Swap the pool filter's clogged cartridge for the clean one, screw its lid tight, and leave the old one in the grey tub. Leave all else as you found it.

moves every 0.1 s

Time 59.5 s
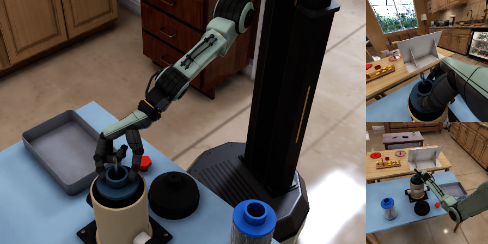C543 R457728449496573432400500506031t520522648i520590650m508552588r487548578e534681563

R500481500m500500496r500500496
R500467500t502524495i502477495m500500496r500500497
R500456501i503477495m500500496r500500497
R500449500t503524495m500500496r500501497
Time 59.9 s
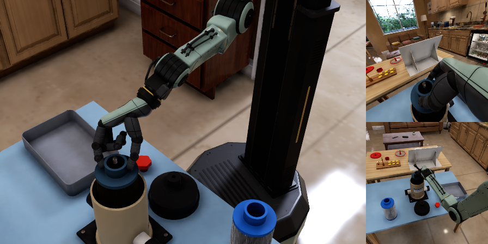C543 R457715449496573432400500506029t519522648i519589650m508551583r487548573e534681563

R499445500m500500496r500501497
R499444499
R500444499m500501497r500501497
R500443499
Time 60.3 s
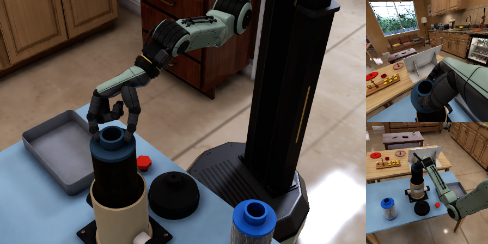C543 R457691449496573432400500506029t519522648i519589650m508552579r487550570e532680559

R500443500
R500443500t504523495m500501498r500502498
R499445500
R499451500
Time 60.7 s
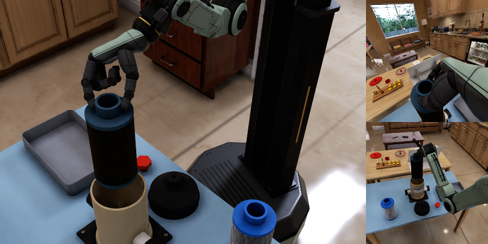C543 R457667449496573432400500506030t520522648i519589650m508553576r487552567e527675551

R499459501
R498470506500501500500
R494478514
R488483528500503500500
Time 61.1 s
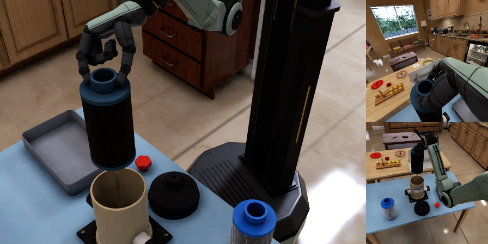C543 R455653452495573432400500507030t520522648i519589650m508553576r487552567e523672546

R482487540500505500500
R477497545500507500500
R475508546500508500500
R476519543500509500500
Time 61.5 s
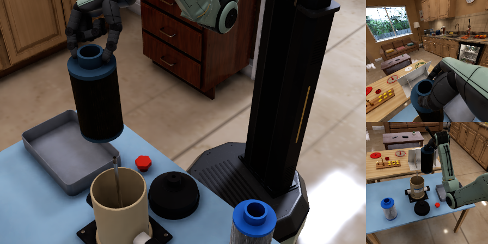C543 R445652471489573433401500517030t520522648i519589650m508553576r487552567e521675554

R476526539500510500500
R477531536500511500500
R478534534500511500500
R479537532500511501500
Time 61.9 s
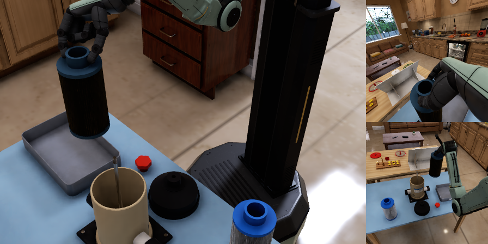C543 R435666487479573435405501532030t520522648i519589650m508553576r487552567e525680565

R479538531500511501500
R480539529500511500500
R479540528500512500500
R479540528500511501500
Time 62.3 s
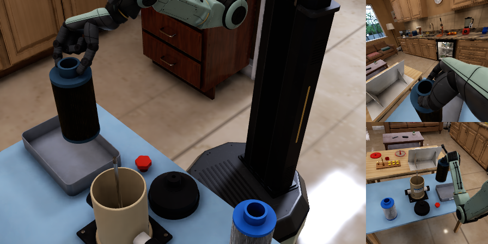C543 R425683501468573439412501547030t520522648i519589650m508553576r487552567e530683573

R480539529501510501500
R480539531501510500500
R479537531500509500500
R479534531500508500500t501523495m500501500
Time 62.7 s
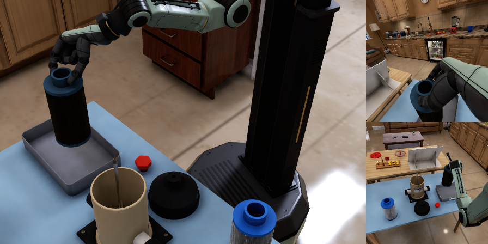C543 R415701514460573445419501559030t520522648i519589650m508553576r487552567e533684578

R480530530500506501500
R484522523500504501500
R490514516500503500500
R495505508
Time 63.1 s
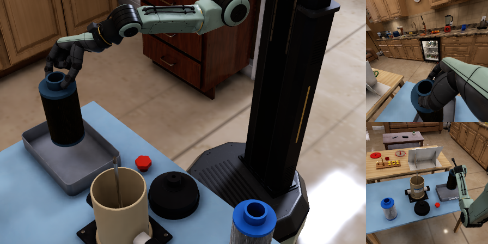C543 R407712525456573447423501564031t519522648i519589650m508554576r487552567e532684580

hold
hold
hold
hold
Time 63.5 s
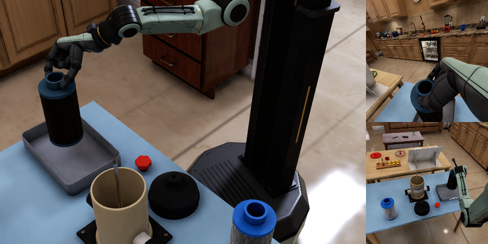C543 R407712525456573448424501565031t519522648i519589650m508554576r487552567e532684580

R501506500
R501515500
R501526500
R500533500
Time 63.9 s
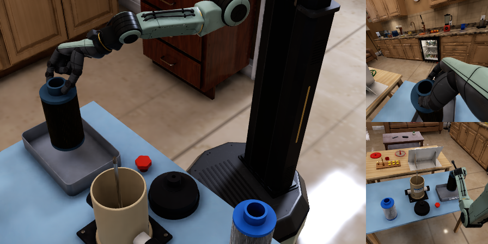C543 R407719525456573448424501565031t519522648i519589650m508554576r487552567e533684580

R500535501
R501531501
R501523501
R501516500
